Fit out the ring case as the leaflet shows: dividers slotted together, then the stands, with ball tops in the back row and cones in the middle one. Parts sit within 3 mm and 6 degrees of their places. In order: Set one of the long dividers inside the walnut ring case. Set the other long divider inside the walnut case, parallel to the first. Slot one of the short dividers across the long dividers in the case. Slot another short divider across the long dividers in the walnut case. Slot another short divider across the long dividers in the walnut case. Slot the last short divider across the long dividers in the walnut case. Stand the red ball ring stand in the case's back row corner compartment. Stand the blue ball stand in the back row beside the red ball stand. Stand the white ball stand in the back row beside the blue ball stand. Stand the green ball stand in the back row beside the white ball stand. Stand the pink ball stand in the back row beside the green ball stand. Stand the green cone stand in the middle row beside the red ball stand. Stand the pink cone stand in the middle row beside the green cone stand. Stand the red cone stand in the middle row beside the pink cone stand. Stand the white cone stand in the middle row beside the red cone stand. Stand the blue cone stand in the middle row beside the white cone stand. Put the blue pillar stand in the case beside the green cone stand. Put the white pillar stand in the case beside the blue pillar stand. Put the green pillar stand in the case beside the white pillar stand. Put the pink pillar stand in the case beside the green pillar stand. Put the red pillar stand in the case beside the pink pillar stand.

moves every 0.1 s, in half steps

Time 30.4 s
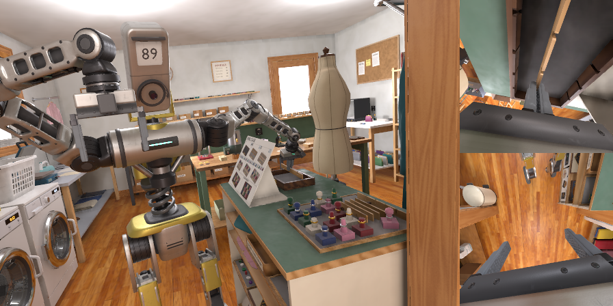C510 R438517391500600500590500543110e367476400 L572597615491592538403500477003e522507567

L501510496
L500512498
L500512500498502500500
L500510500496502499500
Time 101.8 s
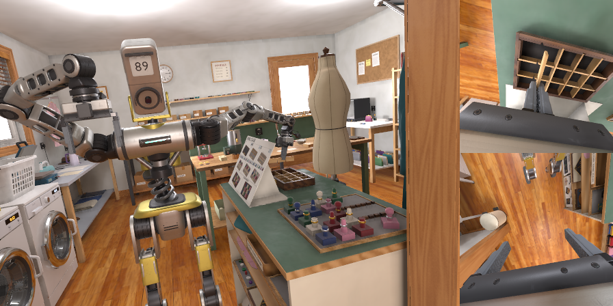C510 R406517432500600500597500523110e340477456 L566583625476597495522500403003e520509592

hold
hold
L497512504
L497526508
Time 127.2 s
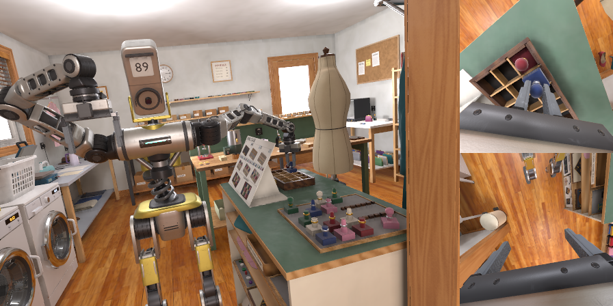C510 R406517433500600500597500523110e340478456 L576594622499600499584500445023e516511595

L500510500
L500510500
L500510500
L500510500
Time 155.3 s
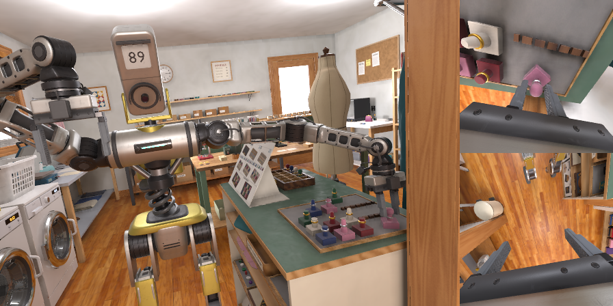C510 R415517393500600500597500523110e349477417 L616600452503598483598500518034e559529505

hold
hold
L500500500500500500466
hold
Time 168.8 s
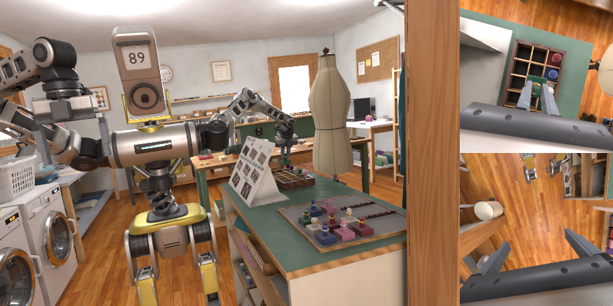C510 R415518395500600501597500523110e348478420 L566578612492594534597500522018e518494557

B457500500
B456500500
B464500500
B480500500
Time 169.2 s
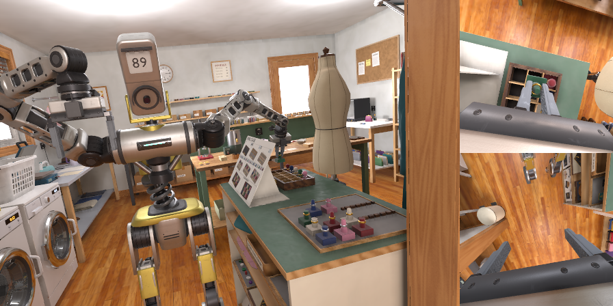C510 R410517415500600500597500523110e344478438 L562579631492594533597500522018e513495575

hold
hold
hold
hold
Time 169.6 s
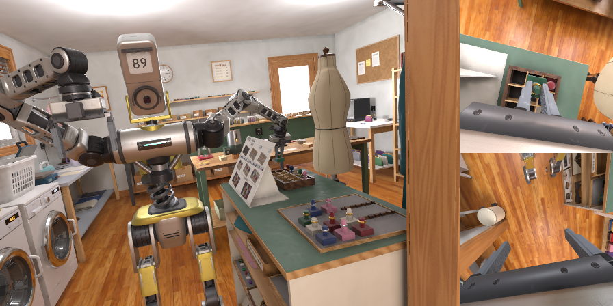C510 R410518415500600500597500523110e344478439 L562578631492594534597500522018e513494576

hold
hold
hold
L500514502
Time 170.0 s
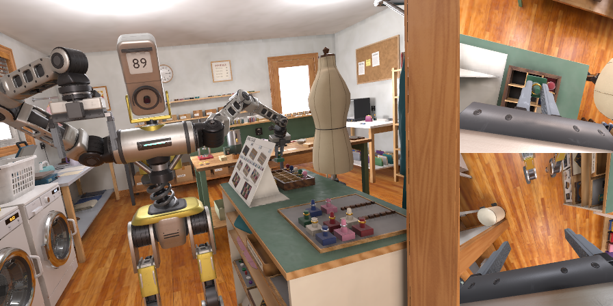C510 R410517415500600500597500523110e344478439 L562578631492594534597500522018e513494576

L499530504
L502546502
L500552500
L500542500
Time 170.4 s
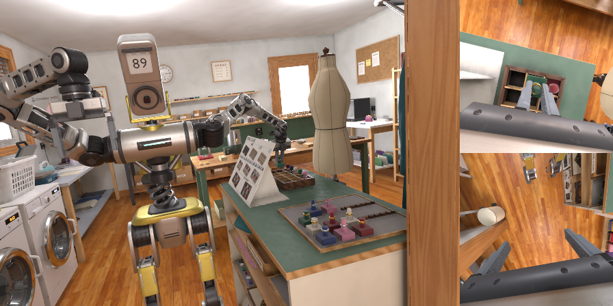C510 R410517415500600500597500523110e344478439 L562588632492594533597500522018e515500577

L500526500
L500514500
hold
hold
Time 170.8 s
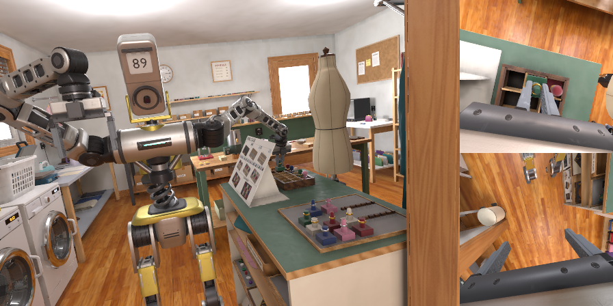C510 R410517415500600500597500523110e344478439 L562591632492594534597500522018e516502577

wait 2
L500502500
L498506502500500498500
L498508502500502498500
L498510502
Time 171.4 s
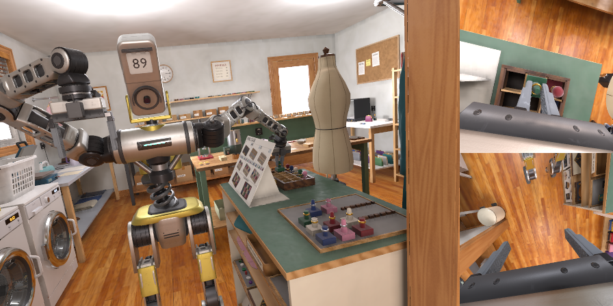C510 R410517415500600500597500523110e344478439 L561593632493594534598499522018e515502578

L500510500
L502510498
L500512500
L500512500
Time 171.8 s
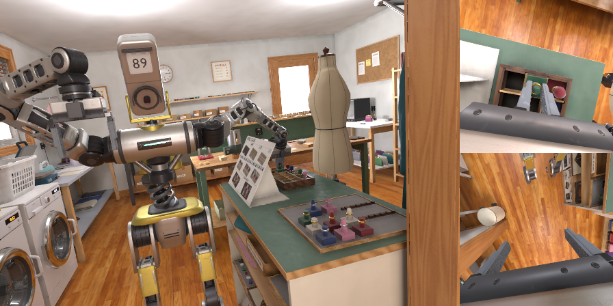C510 R410517415500600500597500523110e344478439 L561595632493594534598499522018e516504578

L500510500
L500510500
L500510500
L500510500
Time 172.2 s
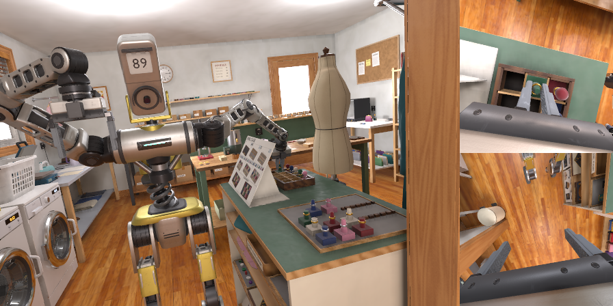C510 R410517415500600500597500523110e344478439 L561598632493594534598499522018e516506578

L500510500
L500510500
L500510500
L500508500
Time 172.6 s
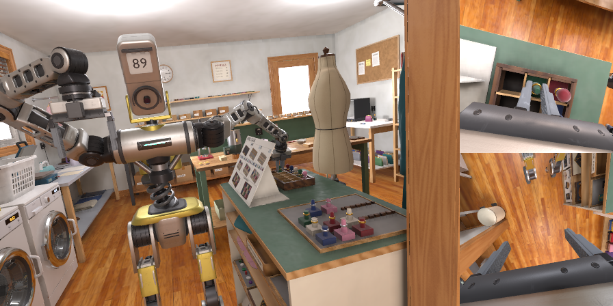C510 R410517415500600500597500523110e344478439 L561600632493594534598499522018e517507578

L500504500
L500502500
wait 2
L500502500500500500512
hold
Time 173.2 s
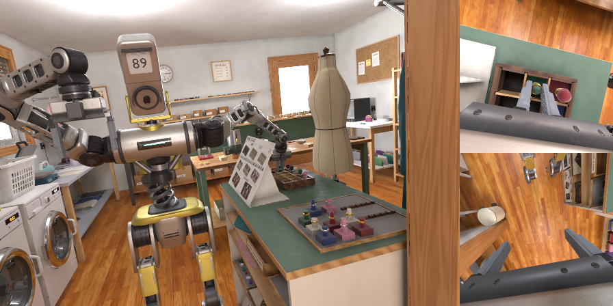C510 R410517415500600500597500523110e344478439 L561600632494594534598499521031e517507578

hold
hold
L500488500
L500466500
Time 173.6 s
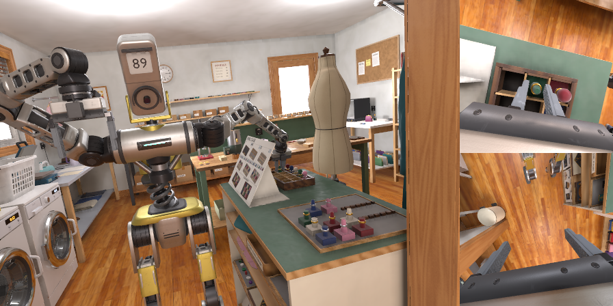C510 R410517415500600500597500523110e344478439 L561599632494594534598499521030e517507578

L502444488
L507430467500502500500
L516440440500506500500e494432475
L521466416500510500500e503440466
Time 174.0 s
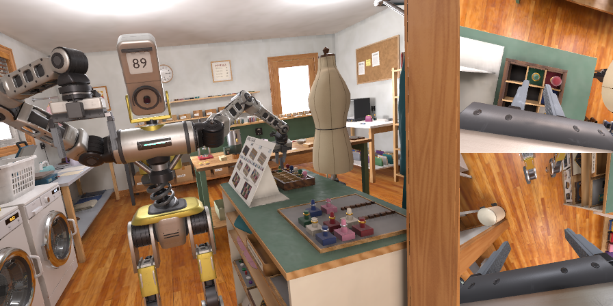C510 R410517415500600500597500523110e344477439 L563586625494594534598499519030e515494574

L526486403502514500500e524444451
L527498397502518500500e536448441
L527502397500522500500
L527502397500526500500
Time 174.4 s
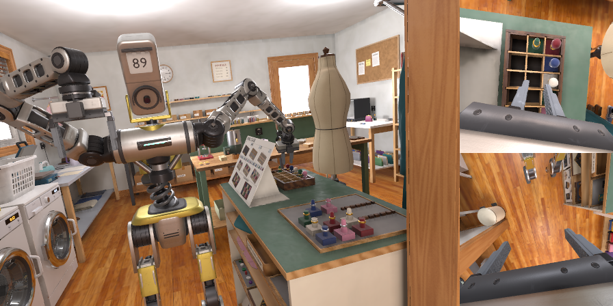C510 R410517415500600500597500523110e344477439 L568584603499593536600499506030e521483562

L527500397502526500500
L527500397502526500500e522476449
L527500397502528500500e517482454
L526500399502528500500
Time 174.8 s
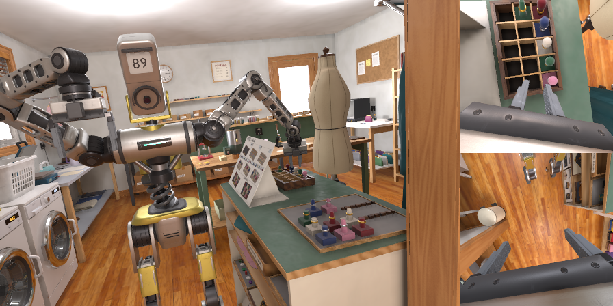C510 R410517415500600500597500523110e344478439 L574584580507592537599499485030e526477550

L526500399502526500500
L527500397502526500500
L527500397502528500500e517494460
L527500397500528500500e514502476
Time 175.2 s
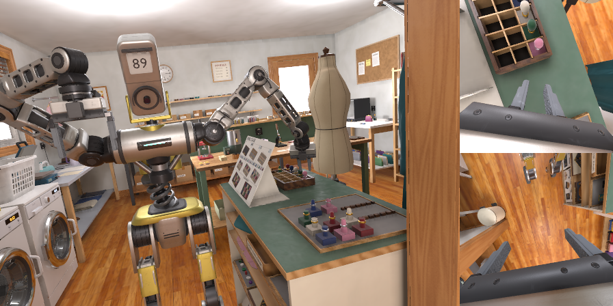C510 R410517415500600500597500523110e344478439 L580584557514592537593500464030e531474539

L527500397500526498500e516506478
L527500397502526498500e518508475
L527500397502526498500
L529500397502526498500
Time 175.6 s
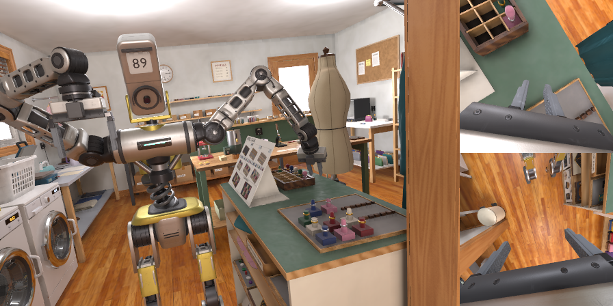C510 R410517415500600500597500523110e344477439 L586584533523591535584500446030e535476533

L529500397500528500500
L527500397500528500500
L527500397502528498500
L527500395502526498500
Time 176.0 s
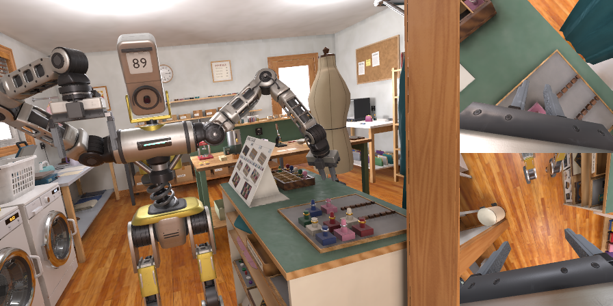C510 R410517415500600500597500523110e344478439 L592584510530590531571500429030e540481527

L527500395500526498500
L527500395500528498500
L527500395500528498500
L525500395500528498500
